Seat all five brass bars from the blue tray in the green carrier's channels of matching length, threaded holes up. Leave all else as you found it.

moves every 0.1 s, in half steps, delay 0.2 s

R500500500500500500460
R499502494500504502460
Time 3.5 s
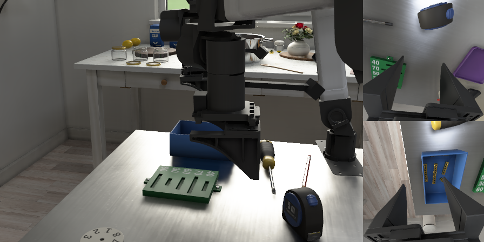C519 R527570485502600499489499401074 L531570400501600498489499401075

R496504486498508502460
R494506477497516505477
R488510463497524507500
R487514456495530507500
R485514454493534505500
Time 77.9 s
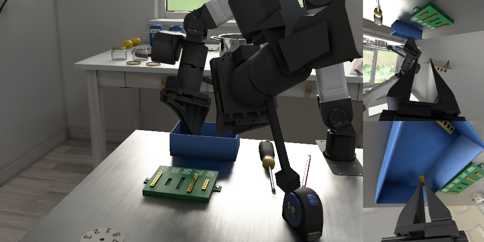C519 R509579471476591466544479413008 L519553400469548582407501464024

R500476500479572473500
R500490500474594466500
R500498500472606462500
R500498498469612460500
R500500498469608460500
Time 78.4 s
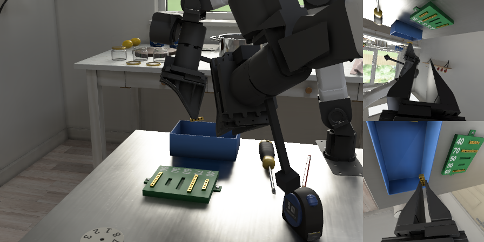C519 R509573471476591467492464407008 L519553399469548582407501464024

R500502498474594464500
R499502494477574469500
R498500472480544477500
R495500444481520481500
R495496420479508481500
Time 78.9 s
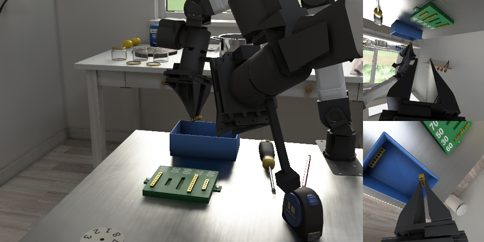C519 R509573469478591465421462452008 L519553399469548582407501464024

R496494399476504477500
R497488389476504475500
R497486389476504474500
R495486391477504471500
R495486391479504469500 L498500502
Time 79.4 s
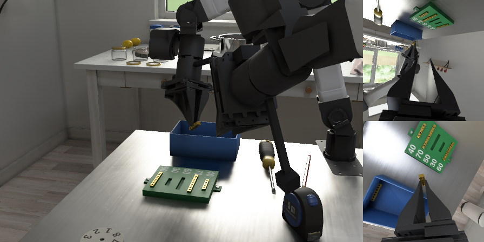C519 R508571450490587452414468461008 L519553399469548582407501464024

R495486389483502466500 L488500504
R497486389484502466500 L477502510500500502500
R495484389486502464500 L458506519
R498482397488502465500 L449510526
R502476421492502477500 L458512531502500500500
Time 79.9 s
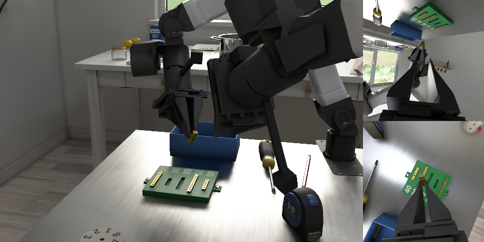C519 R507568425510579439407486467008 L516554400468548582407501463024

R505472444 L475512532
R507476468 L486510527
R505484483498500498500 L491506518
R505486491 L496502513
L499500508
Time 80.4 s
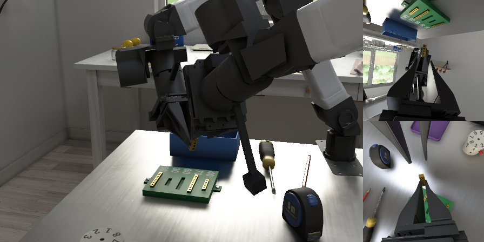C519 R508564410519575436405497468008 L509557406468548582407501463024

hold
hold
L497502509
L494504513
L493508517
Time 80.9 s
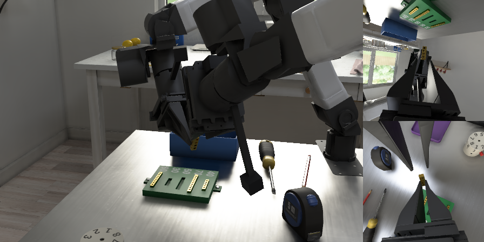C519 R508564410520575436405498468008 L509558408469548582407501464024

L493510519
L495506517
L496502513
L495498509
hold
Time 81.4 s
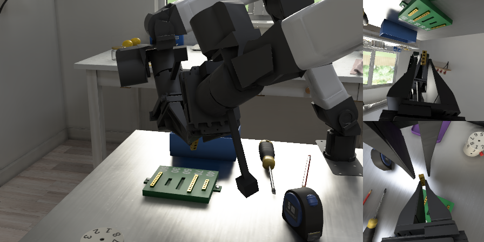C519 R508564410520575436405498468008 L508560410469548582407501464024

hold
L499498504502500500476
hold
hold
hold
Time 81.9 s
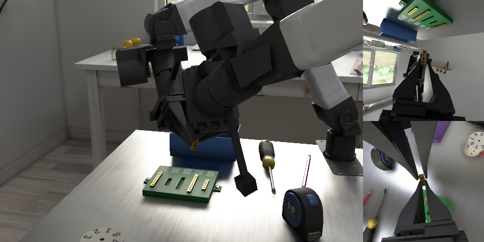C519 R508564410520575436405498468008 L508560411469548582407502464008

R501490496498500500522 L499500504
hold
hold
hold
R500492498498498502500 L499500504499502506500
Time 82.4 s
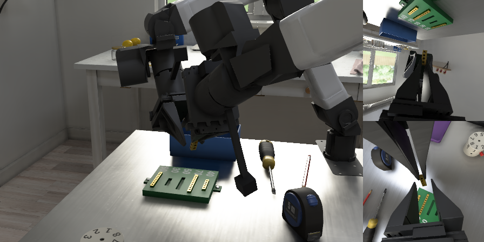C519 R508564410520575436405498468030 L508560411469548582407502464008

R494498501502490510500 L499500504490516528500
R490506504505478517500 L498500502480532554500
R487508506505472521500 L500502500471544575500
R489508506507470521500 L502500500469548586500
R492504503507470521500 L500496500468550590500
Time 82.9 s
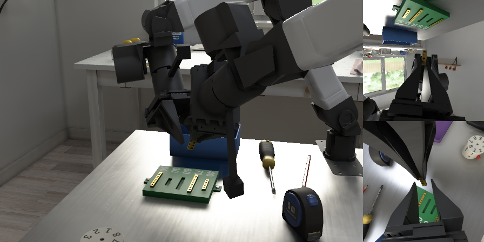C519 R506564411519578440410490458030 L508561411469548582406471481008

R492500501506470523500 L498492502470550590500
R494496501506470523500 L498490502468552592500
R496494501506470523500 L502492502470552590500
R498494500506470523500 L502494502474544577500
R500496500505472521500 L500496500479534560500
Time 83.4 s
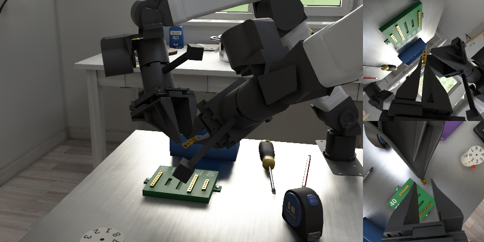C519 R505563411517584449428475436030 L508560411469548582458415533008

R500498500504480515500 L500496502488522538500
L502494502495510519500
hold
hold
R502502500502500500470
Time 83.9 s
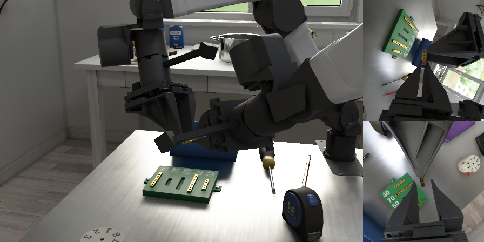C519 R504562411514586452437470428030 L508560411468548582481412544008

hold
hold
hold
L502496502500502502516
hold
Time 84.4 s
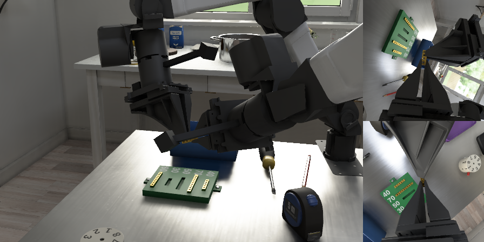C519 R504562411514587452437471428005 L507560411468548582481412544008

hold
L504496501502500500500
R500502500 L504496499
R496504503503496504500 L502492486
R490506502507494509500 L507486470500500500500
R481508509513492516500 L525476455501496494500
